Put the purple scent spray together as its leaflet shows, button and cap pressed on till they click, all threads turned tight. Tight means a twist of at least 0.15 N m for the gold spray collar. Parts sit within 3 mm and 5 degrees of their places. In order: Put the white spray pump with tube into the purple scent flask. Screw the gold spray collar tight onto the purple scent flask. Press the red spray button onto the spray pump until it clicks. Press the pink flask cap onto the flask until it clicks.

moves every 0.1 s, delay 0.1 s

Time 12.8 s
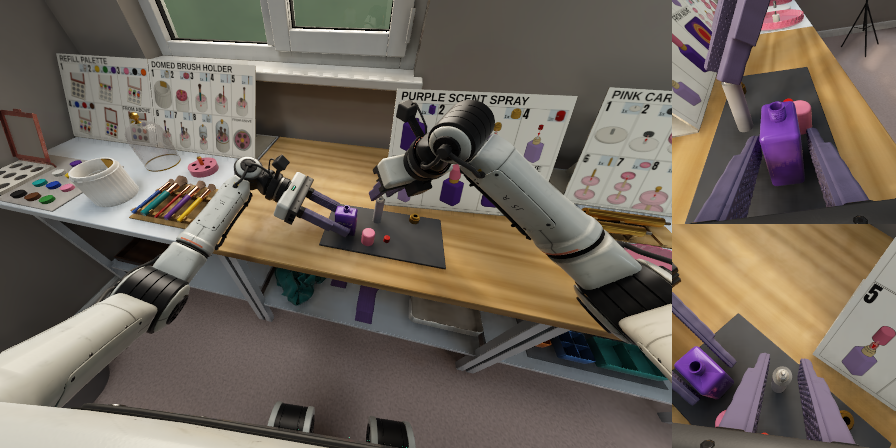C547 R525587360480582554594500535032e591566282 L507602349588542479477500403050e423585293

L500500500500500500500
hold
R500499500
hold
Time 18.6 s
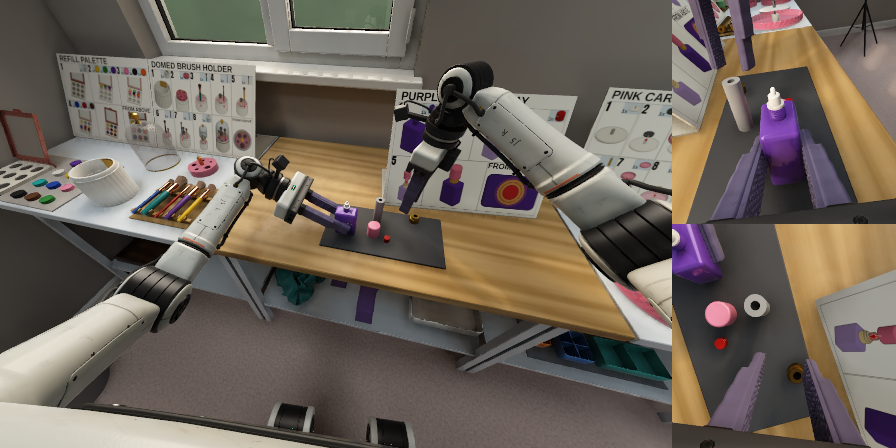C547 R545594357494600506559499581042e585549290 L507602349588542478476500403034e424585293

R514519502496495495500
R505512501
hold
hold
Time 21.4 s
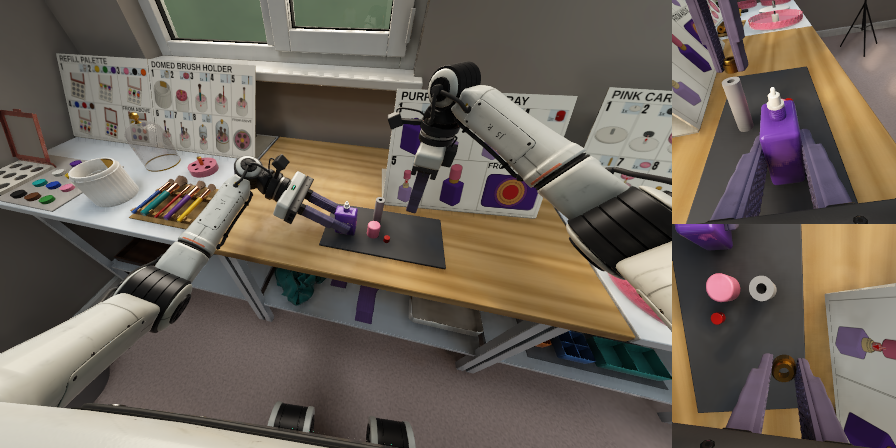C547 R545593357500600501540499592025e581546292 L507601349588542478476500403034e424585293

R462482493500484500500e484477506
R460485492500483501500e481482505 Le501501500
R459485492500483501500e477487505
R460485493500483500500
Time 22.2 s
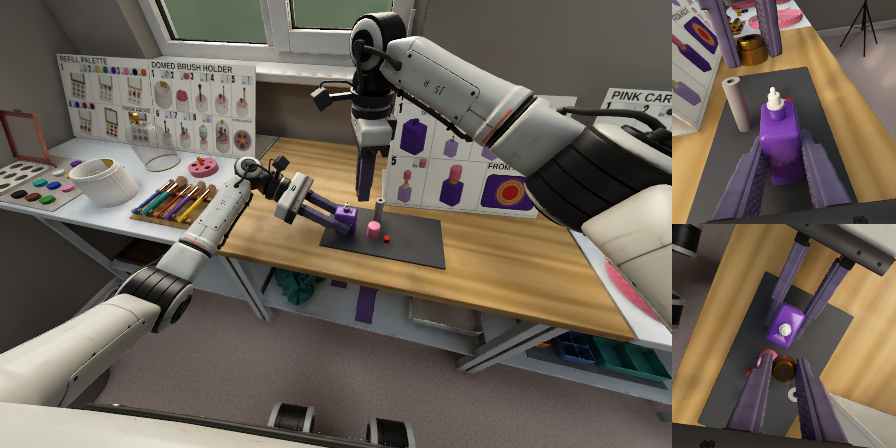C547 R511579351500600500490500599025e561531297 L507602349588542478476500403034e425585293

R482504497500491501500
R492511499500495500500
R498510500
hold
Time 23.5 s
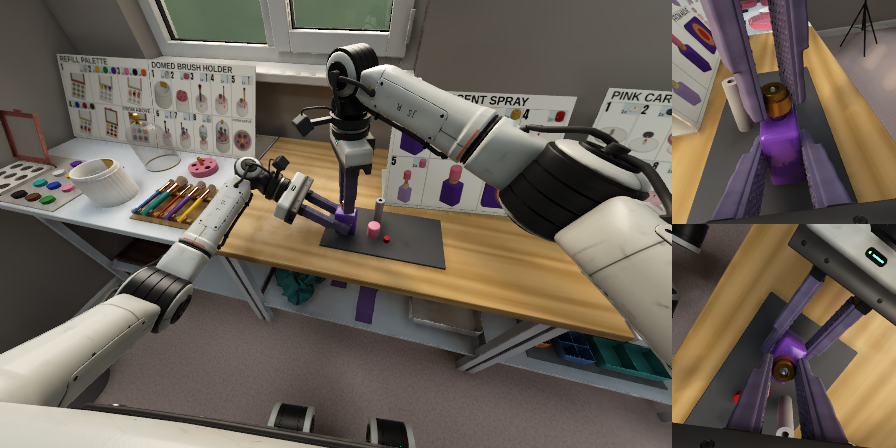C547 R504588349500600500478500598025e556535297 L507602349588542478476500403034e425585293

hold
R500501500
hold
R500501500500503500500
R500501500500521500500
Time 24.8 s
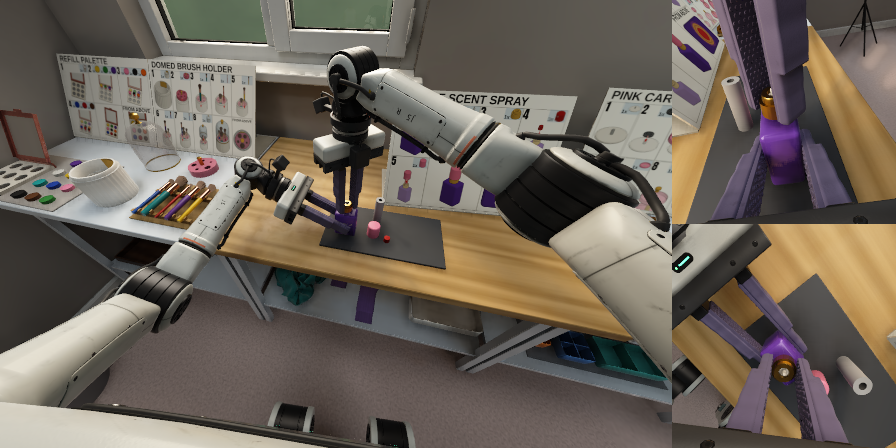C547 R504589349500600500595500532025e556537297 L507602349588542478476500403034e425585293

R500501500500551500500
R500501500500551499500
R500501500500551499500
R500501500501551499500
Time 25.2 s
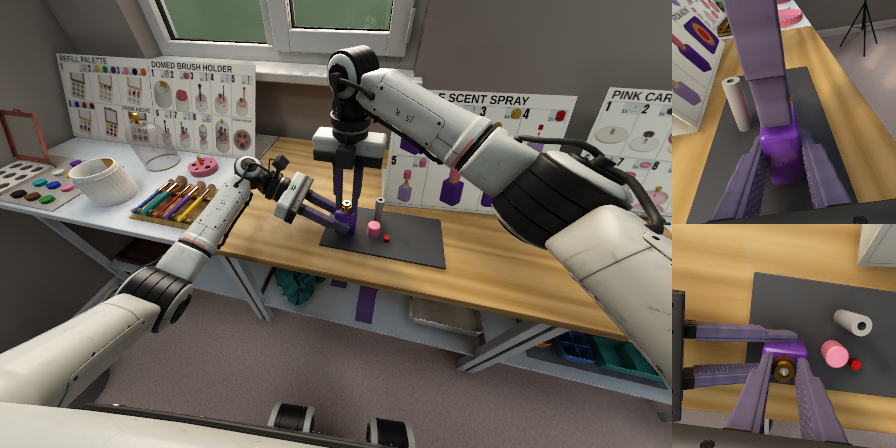C547 R504589349500600500594500466025e555538297 L507602349588542478476500403034e425585293

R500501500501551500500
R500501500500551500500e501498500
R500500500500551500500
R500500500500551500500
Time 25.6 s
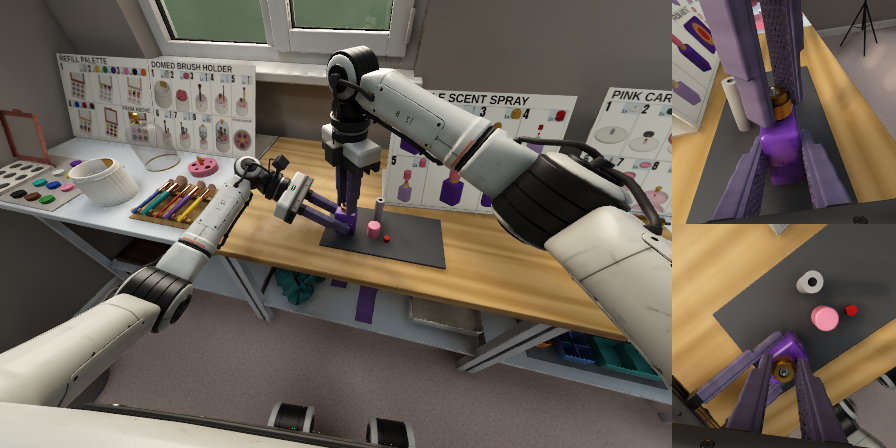C547 R504589349500600500544500410025e555538297 L507602349588542478476500403034e425585293

R500501500500551500500
R499501500500551500500
R499501500500547500510
R500500500500529500509
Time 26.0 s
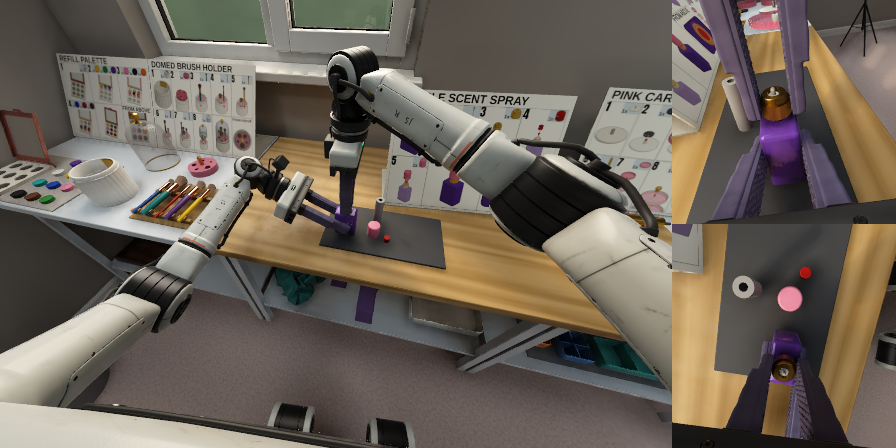C547 R504589349500600500462500407025e555539297 L507602349588542478476500403034e425585293

R500500500500510500500
hold
hold
hold
R500500500500477500500
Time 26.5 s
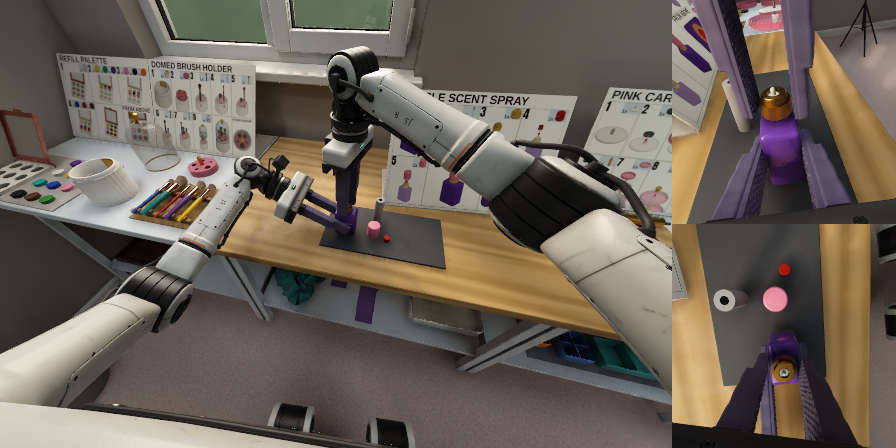C547 R504589349500600500454500411034e555539297 L507601349588542478476500403034e425585293

R500500500500454500500
R500500500500446500500
R500499500500446500500
R500499500500446500500
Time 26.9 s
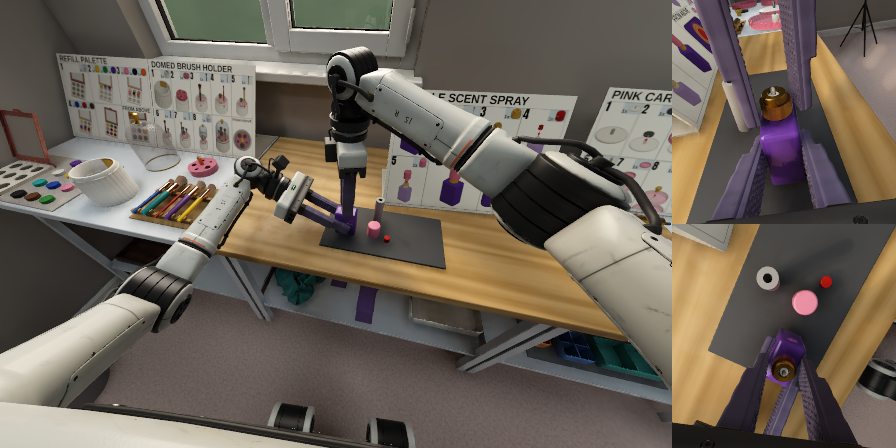C547 R504589349500600500526500404034e555537297 L507601349588542478476500403034e425585293

R500500500500445500500e502500499
R500500500500445501500
R500500500500445501500
R500500500500445500500
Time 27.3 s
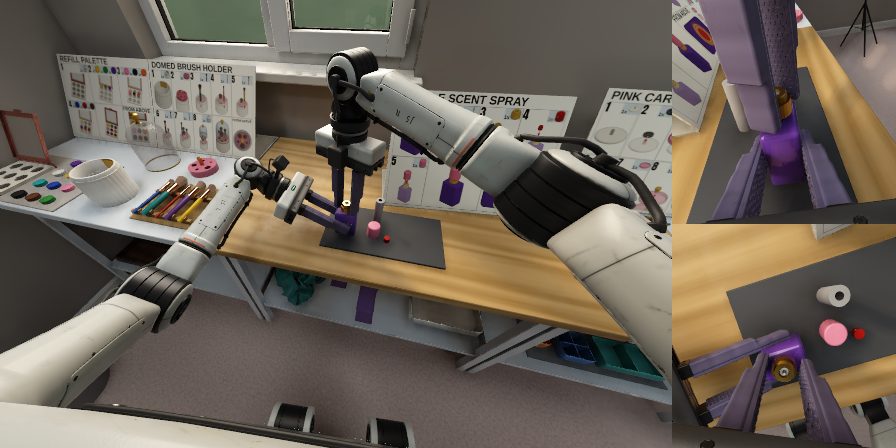C547 R504589349500600500589500454034e556537297 L507602349588542478476500403034e425585293

R500500500500446500500
R500500500500446500500
R501500501500445500500
R500500500500445500500
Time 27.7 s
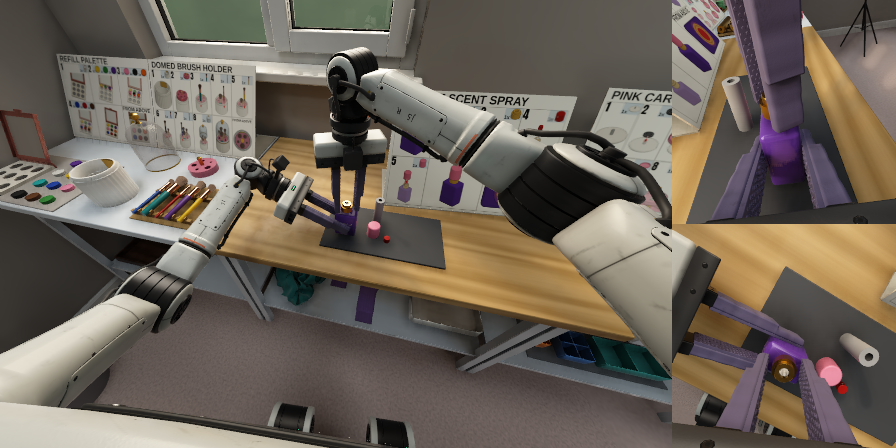C547 R504589350500600500594500534034e556535297 L507602349588542478476500403034e425585293

R499500500500445500500
R500499500500445500500
R500499500500446500500
R500500500500446500500e501502500
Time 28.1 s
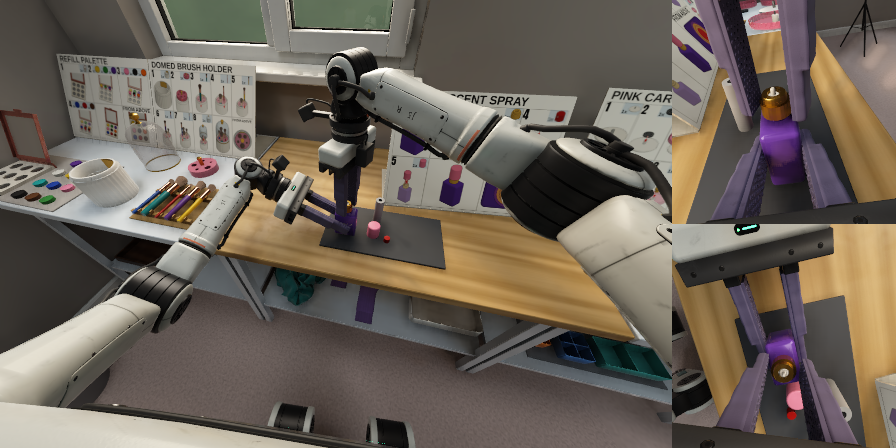C547 R504589349500600500548500588034e556534297 L507602349588542478476500403034e425585293

R500500500499445500500
R500500499499445500500
R500499500500445500500
R500500500500445500500
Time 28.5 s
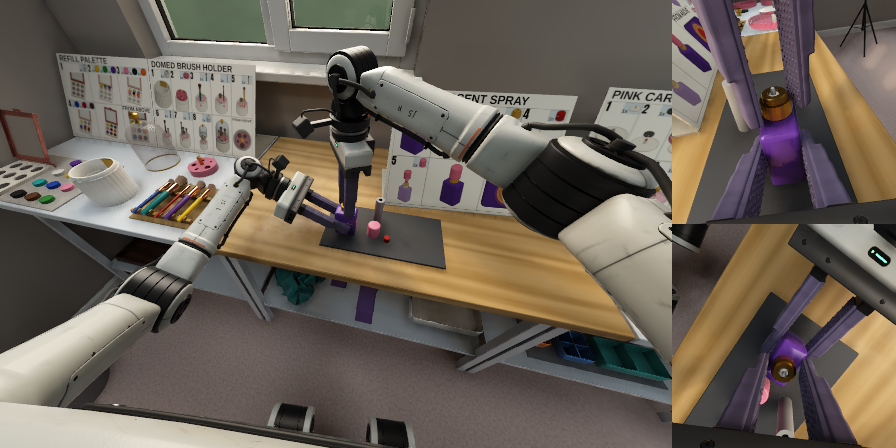C547 R504589349500600500458500591034e557534297 L507601349588542478476500403034e425585293

R500500500500446500500
R500500500499446500500
R500500500499445500500
R500500500500445500500
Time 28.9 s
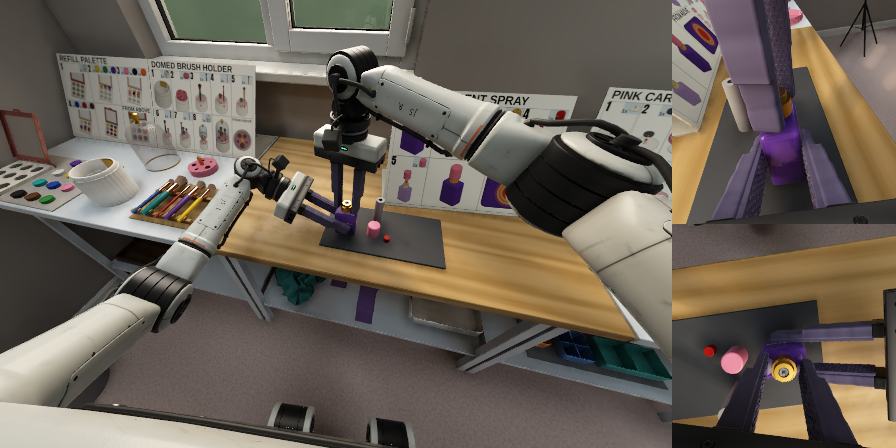C547 R504589349500600500405500531034e556533297 L507601349588542478476500403034e425585293

R500500500500445500500
R500500500500445500500
R500500499500449500500
R500500499500468500500
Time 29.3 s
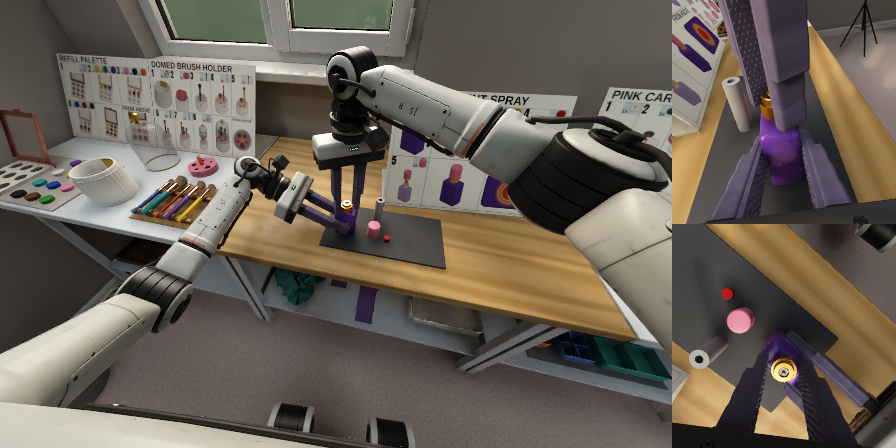C547 R504589349500600500412500453034e557532297 L507601349588542478476500403034e425585293

hold
hold
R500500500500500500484
hold
hold
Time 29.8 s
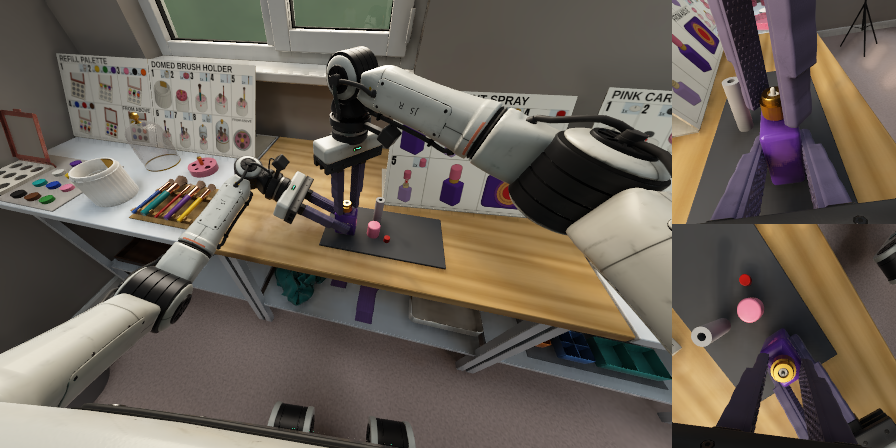C547 R504589349500600500417500444034e557532297 L507601349588542478476500403034e425585293

hold
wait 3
R500500500500501500490
hold
R500500500500500500500
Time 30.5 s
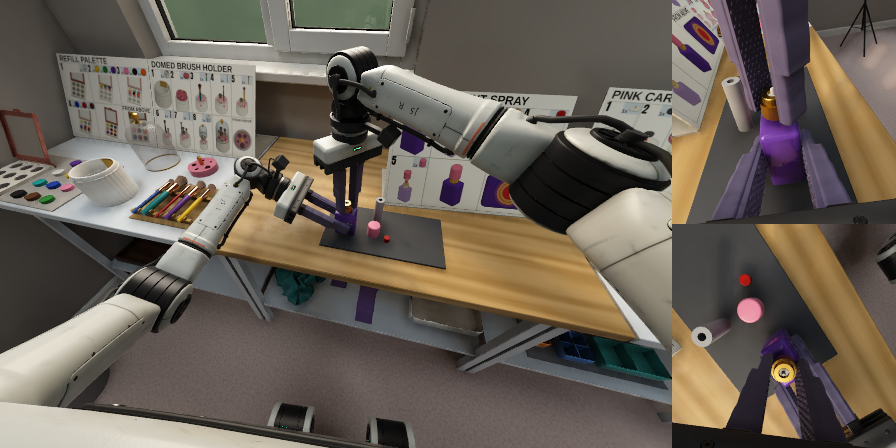C547 R504589349500600500417500445025e557532297 L507602349588542478476500403034e425585293

hold
R500500500500504500500
R500500500500523500500
R500500500500543500500
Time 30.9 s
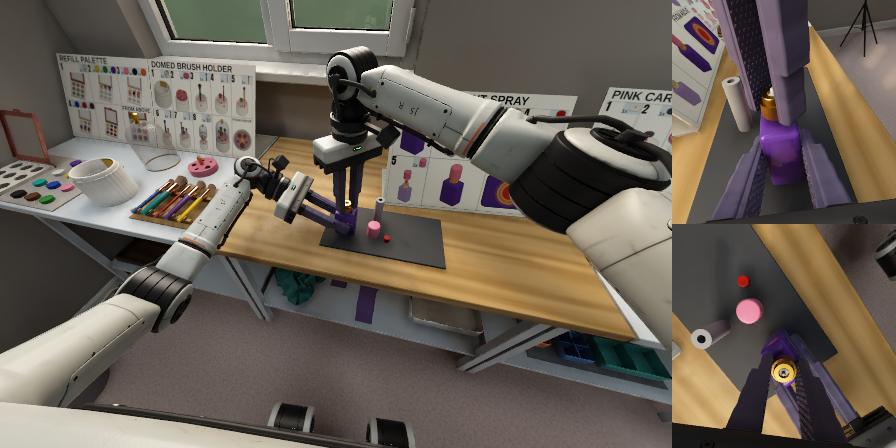C547 R504589349500600500409500458025e557532297 L507601349588542478476500403034e425585293

R500500500500552500500e499506500
R500500500500554500500
R500500500500555500500
R500500500500555500500
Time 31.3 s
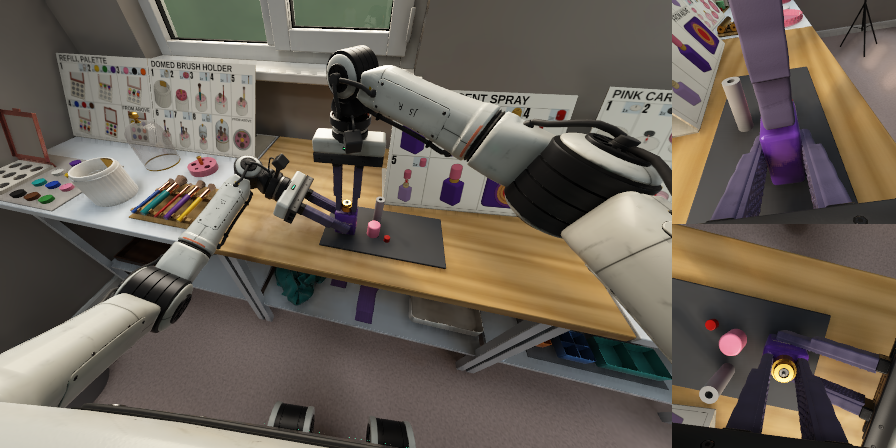C547 R504589349500600500407500536025e556533297 L507601349588542478476500403034e425585293

R500500500501554500500
R500500500501554500500
R500500500500555500500
R500500500500555500500
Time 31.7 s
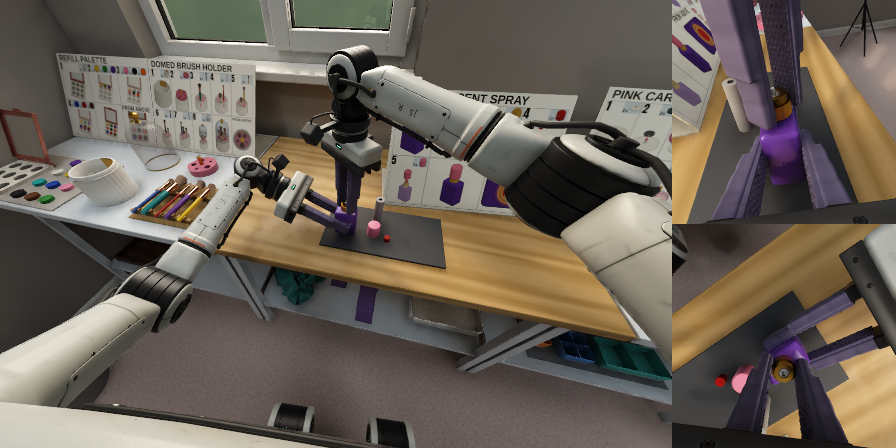C547 R504589349500600500463500593025e557533297 L507601349588542478476500403034e425585293

R500500500500555500500
R500500500500555500500
R500500500500555500500
R500500500501554500500
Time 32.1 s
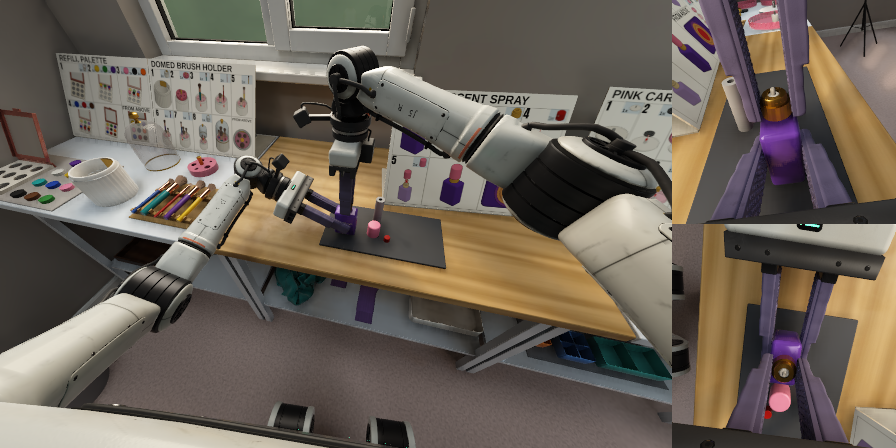C547 R504589349500600499543501590025e556534297 L507601349588542478476500403034e425585293

R500500500501554499500
R500500500500555500500e498505500 Le500499500
R500500500500555500500
R500500500500554500500
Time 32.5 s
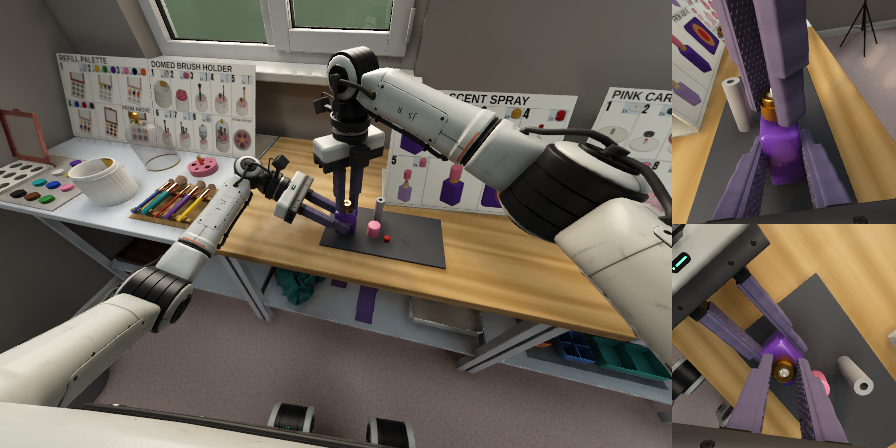C547 R504589349500600500595500530025e556536297 L507601349588542478476500403034e425585293

R500500500500554499500
R500500500500555499500
R500500500501555500500
R500500500501555500500
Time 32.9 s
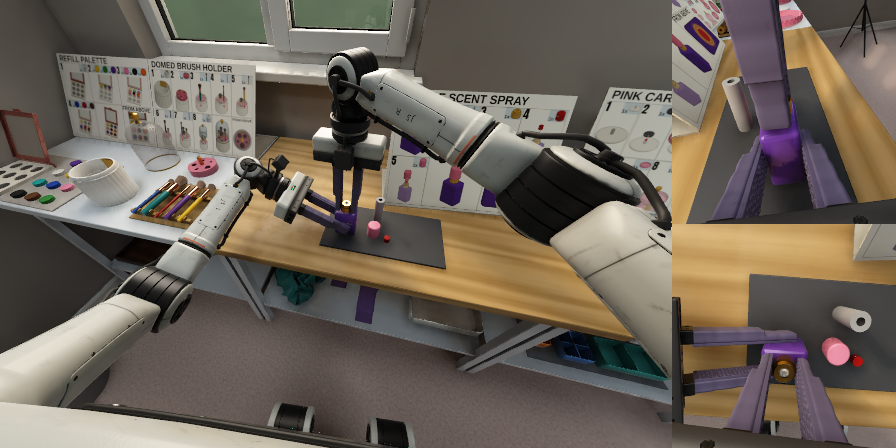C547 R504589349500600500587500451025e556537297 L507601349588542478476500403034e425585293

R500500500500555500500
R500500500500554500500
R500500500500554500500e497506500
R500500500500555500500
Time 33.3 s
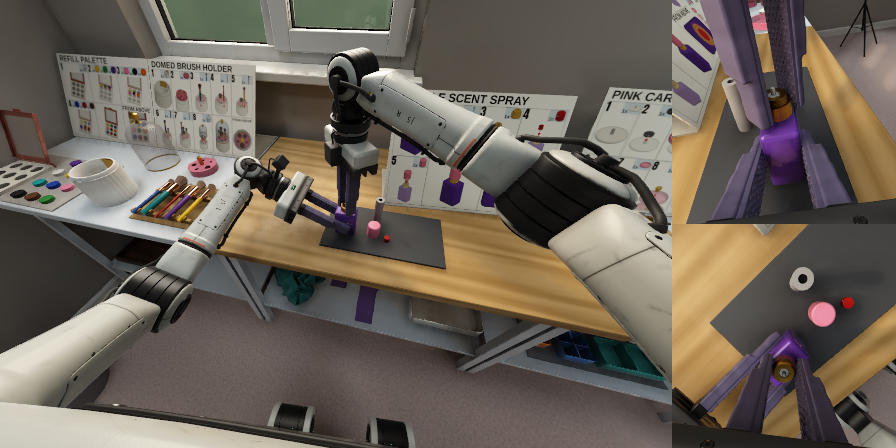C547 R504589349500600500533500406025e556538297 L507601349588542478476500403034e425585293

R500500500500555500500
R500500500500551500510
R500500500500532500509
hold
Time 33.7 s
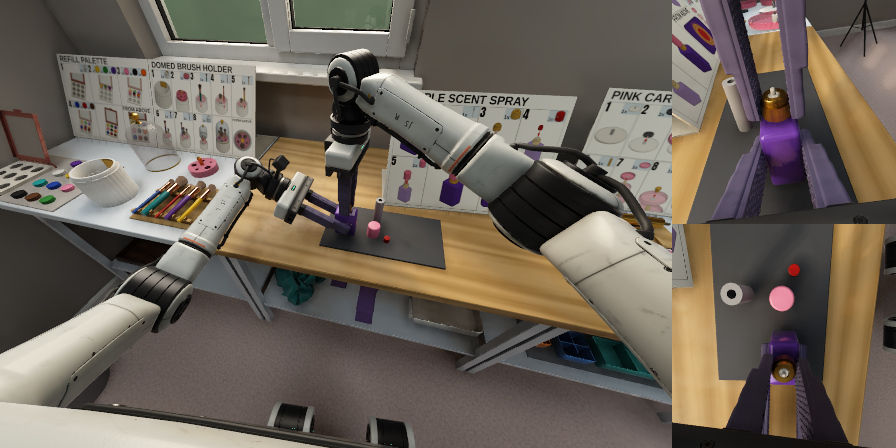C547 R504589349500600500456500410026e555540297 L507602349588542478476500403034e425585293

hold
R500500500500500500500
hold
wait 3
R500500500500477500500
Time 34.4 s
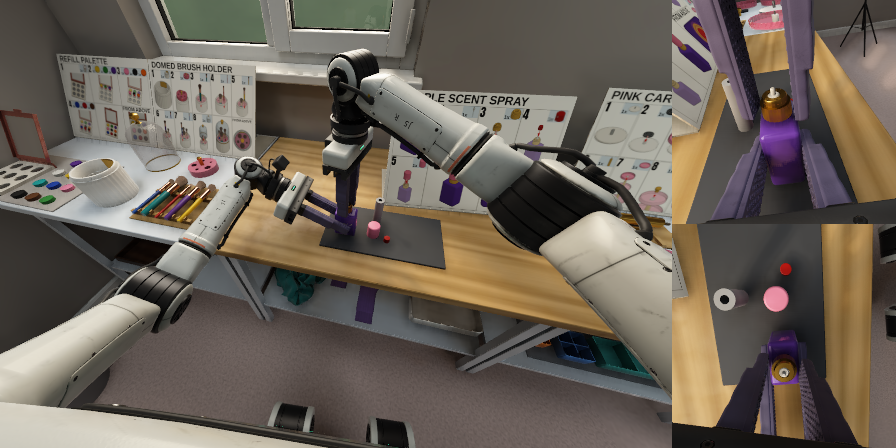C547 R504589349500600500455500411034e555540297 L507602349588542478476500403034e425585293

R500500500500454500500
R500500500500446500500
R500500500500446500500
R500499500500445500500
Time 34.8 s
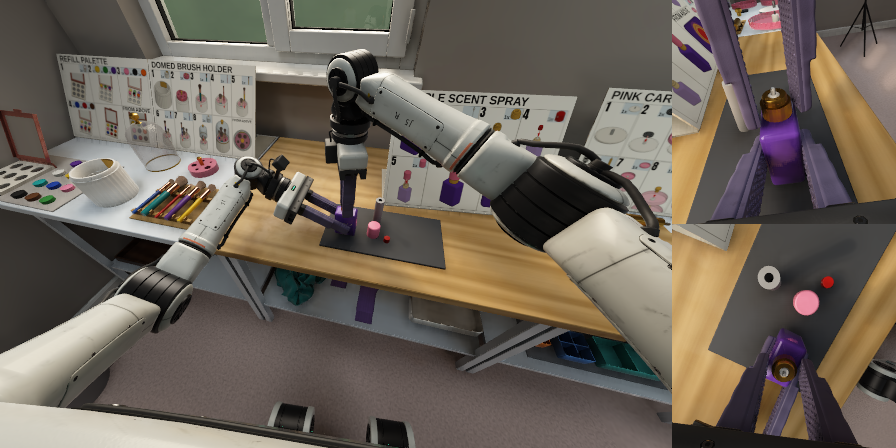C547 R504590349500600500518500402034e555539297 L507602349588542478476500403034e425585293

R500499500500445500500
R500500500500446500500
R500500500500446500500
R501500500500445500500
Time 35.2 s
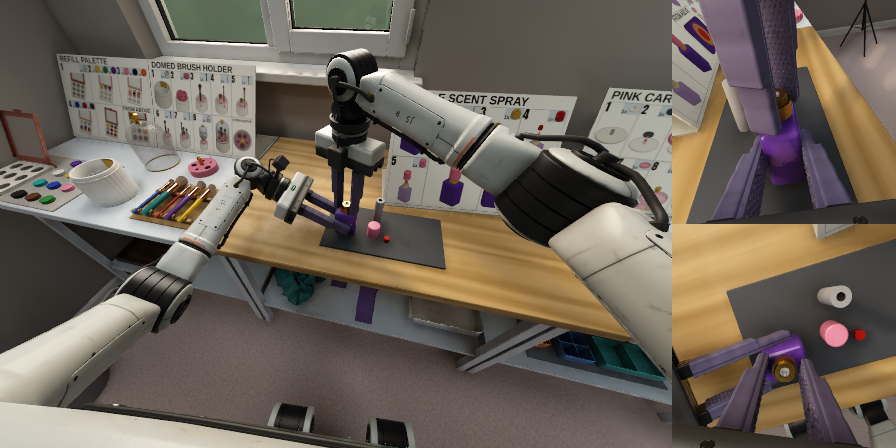C547 R504590349500600500584500446034e556537297 L507602349588542478476500403034e425585293

R500500500500445500500
R500500500500445500500e500500500
R500500500500445500500
R500500499500446501500
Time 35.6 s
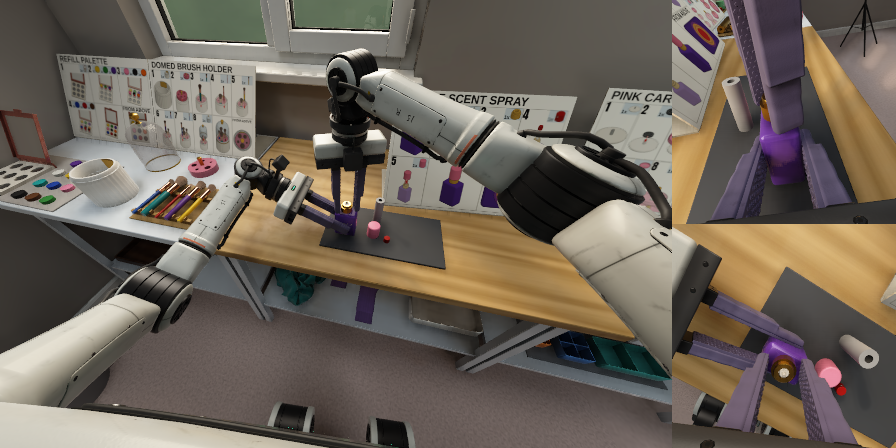C547 R504590349500600500597500526034e556536297 L507602349588542478476500403034e425585293

R500500500500446500500
R499500500500445500500
R499500500499445500500
R501500500499446500500
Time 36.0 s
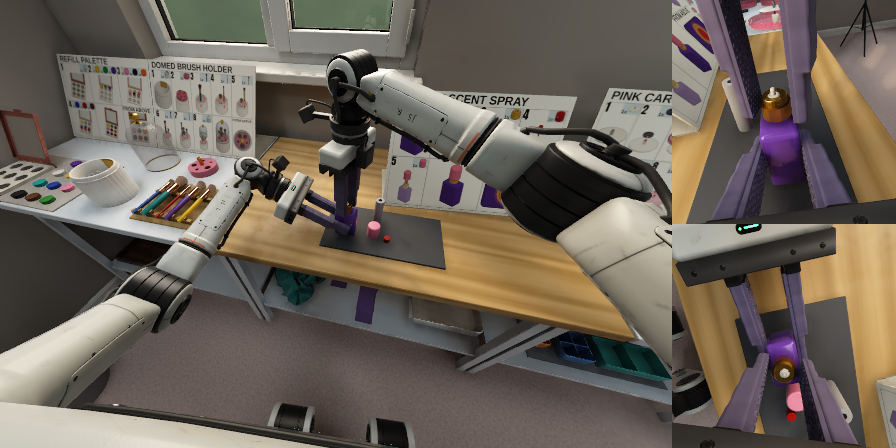C547 R504590349500600500547500588034e557535297 L507602349588542478476500403034e425585293

R500499500500446500500
R500499500500445500500
R500500500500445500500
R500500500500445500500
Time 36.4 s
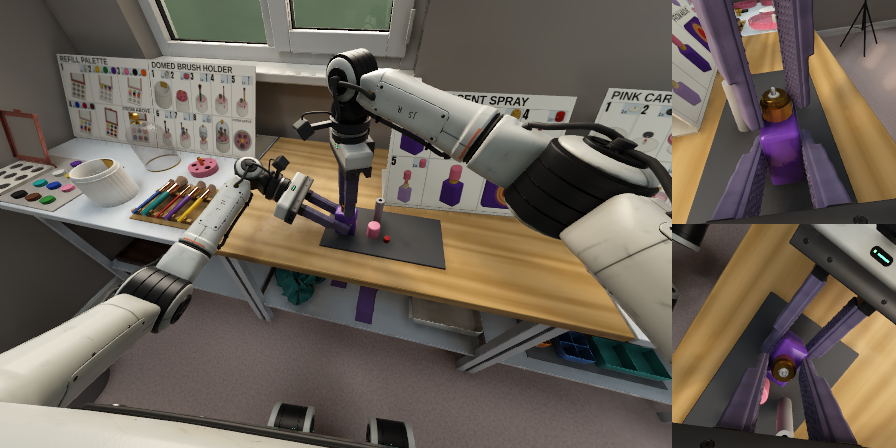C547 R504590349500600500458500591034e557533297 L507602349588542478476500403034e425585293

R500500500500446500500
R500500500500446500500e499502501
R500500500499445500500
R500500499499445500500
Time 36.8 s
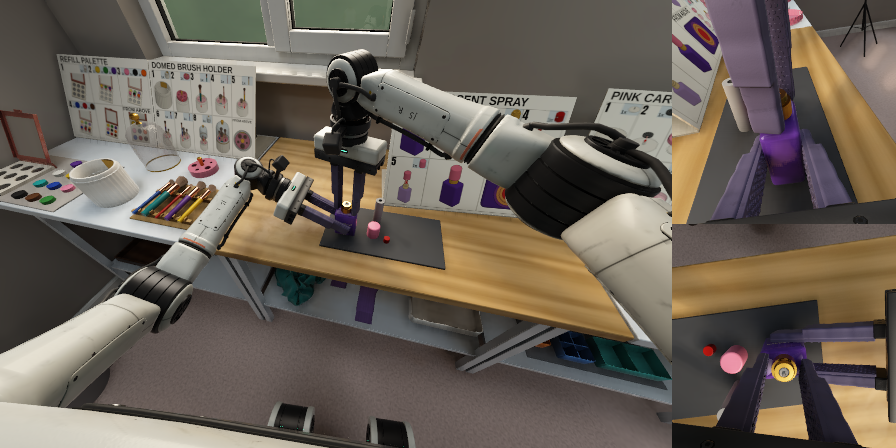C547 R504590349500600500409500540034e557534297 L507602349588542478476500403034e425585293

R500500500500446500500
R500500500500446500500
R500500500500449500500
R500500500500468500500
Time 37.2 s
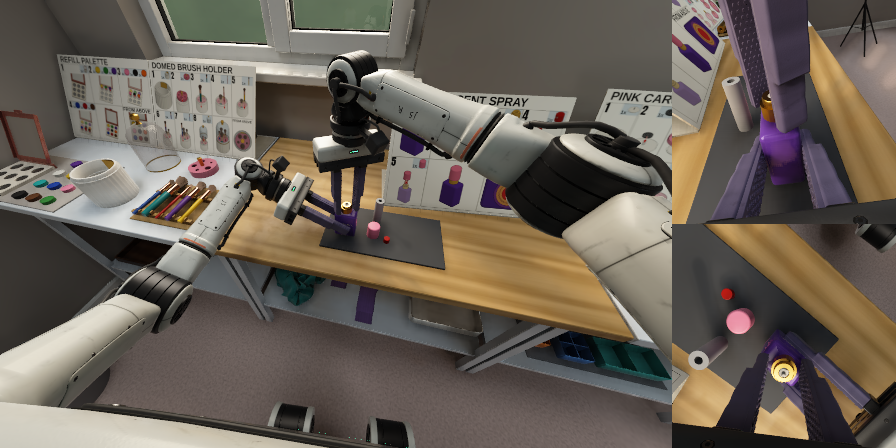C547 R504590349500600500408500461034e557533297 L507602349588542478476500403034e425585293

R500500500500489500500
R500500500500498500500
R500500500500500500484
hold
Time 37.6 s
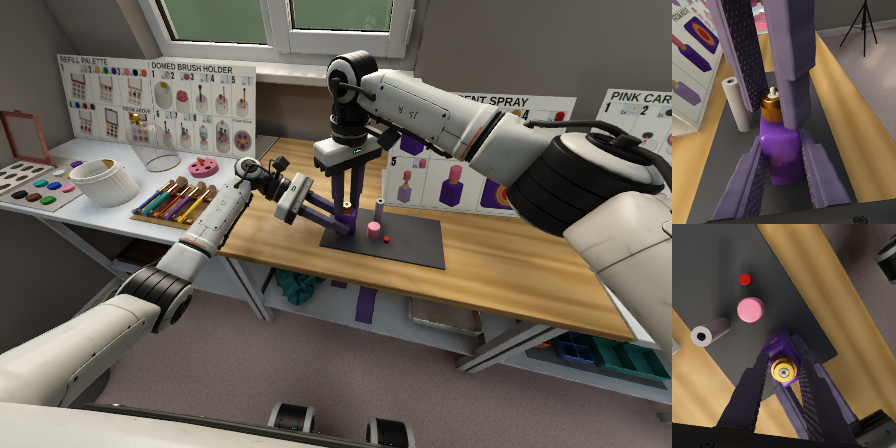C547 R504590349500600500417500444034e557533297 L507602349588542478476500403034e425585293

hold
hold
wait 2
R500499500500523500490
R500500500500546500500
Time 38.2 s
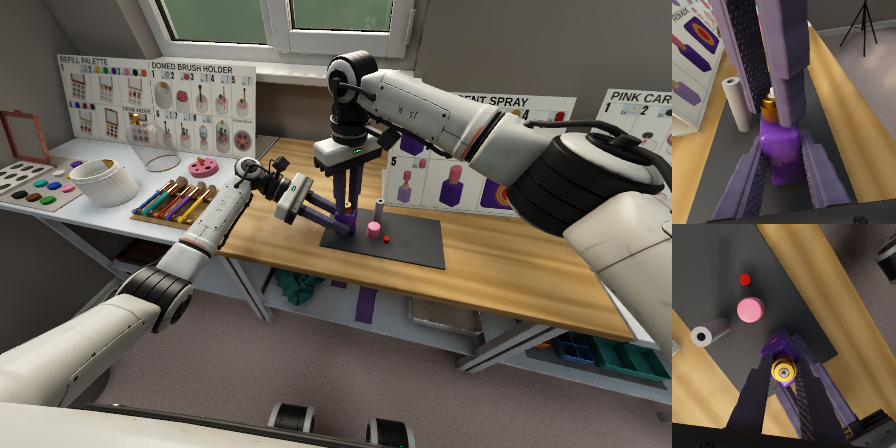C547 R504590349500600500417500444025e557533297 L507602349588542478476500403034e425585293

R500500499500554500500
R500500499500554500500
R500500500500555500500
R500500500500555500500e499506500
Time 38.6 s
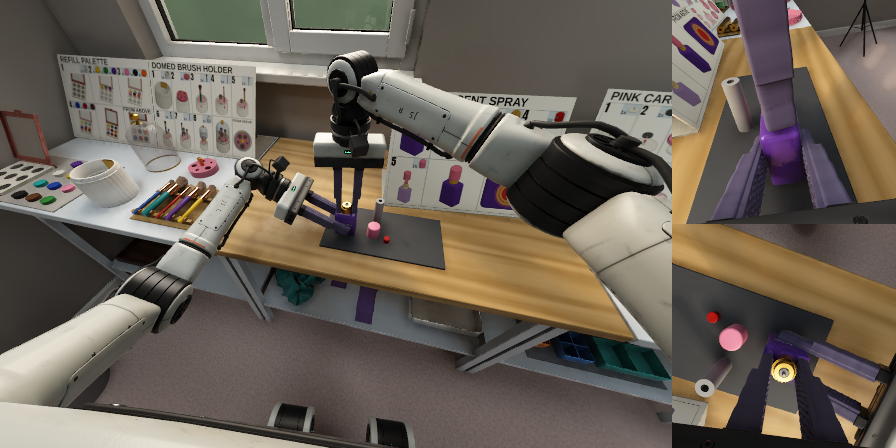C547 R504590349500600500403500525025e557533297 L507602349588542478476500403034e425585293

R500500500500555500500
R500500500500555500500
R500499500500554500500
R500500500500554500500
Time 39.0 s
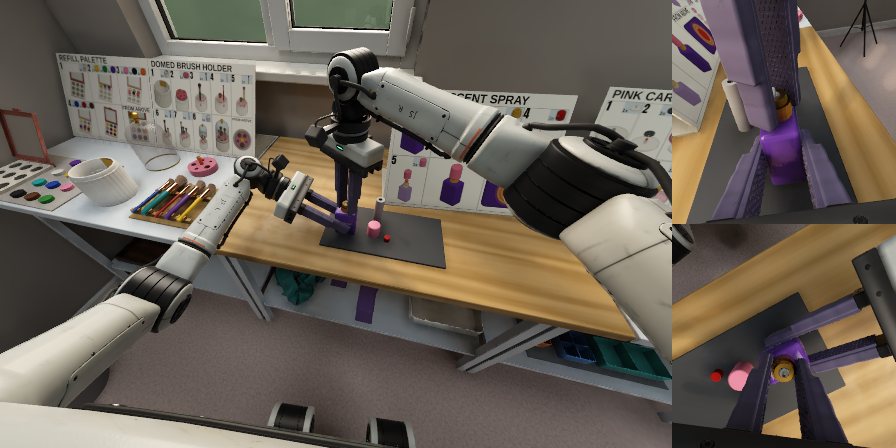C547 R504589349500600500453500588025e557534297 L507601349588542478476500403034e425585293

R500500500500555500500
R500500500500555499500
R500500500500555499500
R500500500501555500500
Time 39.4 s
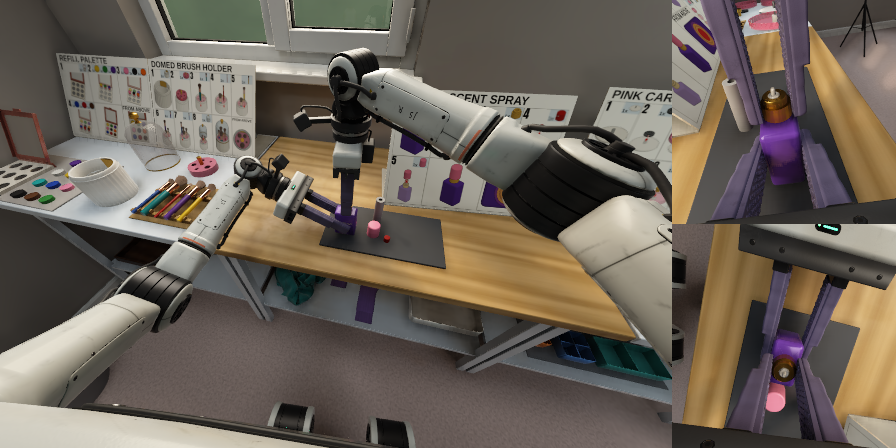C547 R504589349500600499533500594025e556534297 L507601349588542478476500403034e425585293

R500500500501555500500
R500500500500555500500
R500500500500554500500
R500500500500554500500
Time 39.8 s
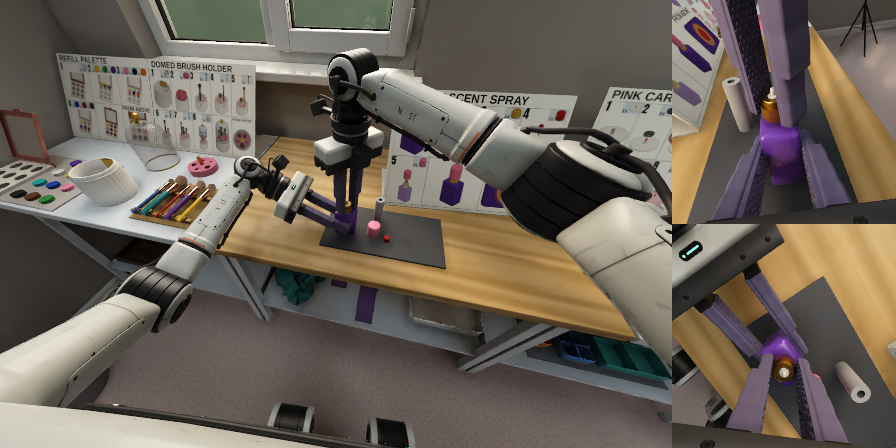C547 R504589349500600500592500539025e557535297 L507601349588542478476500403034e425585293

R500500500500555499500e497505499
R500500500500555499500
R500500500500555499500
R500500500500555500500
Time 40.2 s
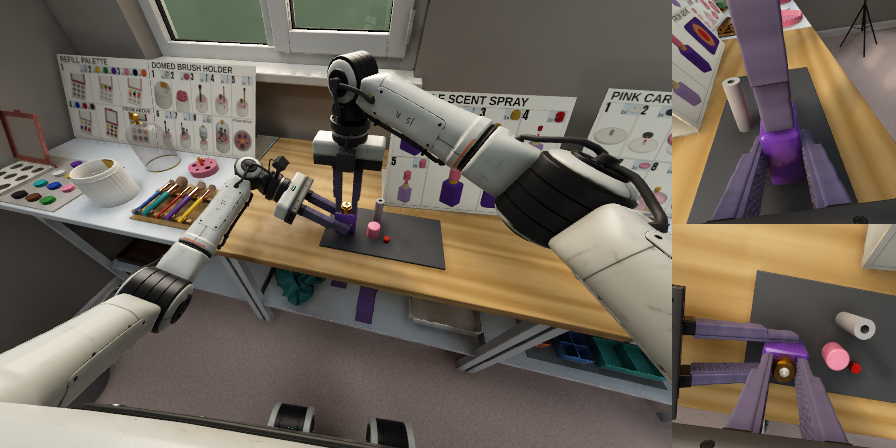C547 R504590349500600500595500469025e556537297 L507602349588542478476500403034e425585293

R500500500500555500500
R500500500500555499500
R500500500500554499500
R500500500500554500500
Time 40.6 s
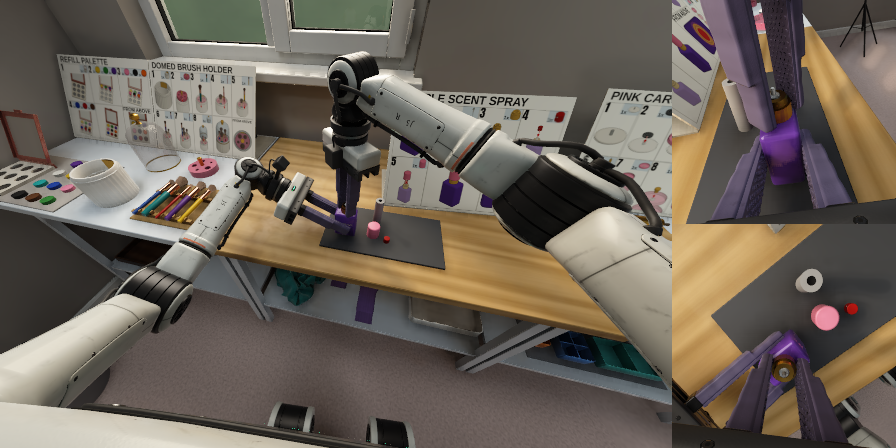C547 R504590349500600500532500405025e555539297 L507602349588542478476500403034e425585293

R501500500500555500500
R500500500500551500510
R500500500500532499509e498504499
hold
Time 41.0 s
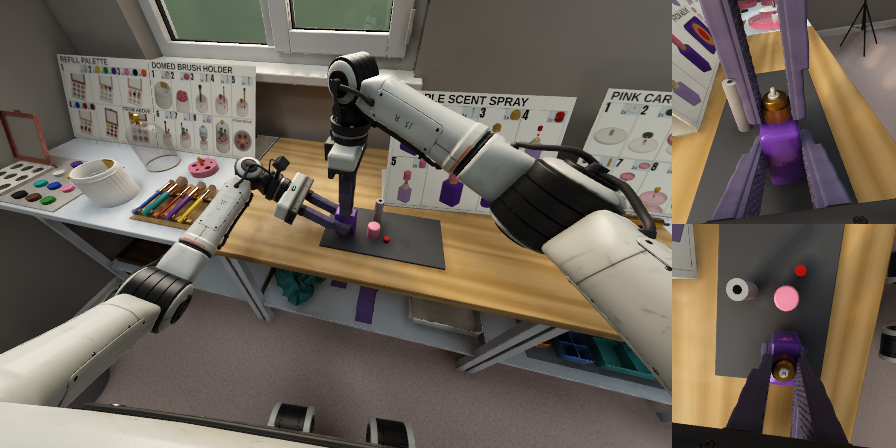C547 R504590349500600500464500407025e555540297 L507602349588543478476500403034e425585293

R500499500500502500500
R500499500
hold
hold
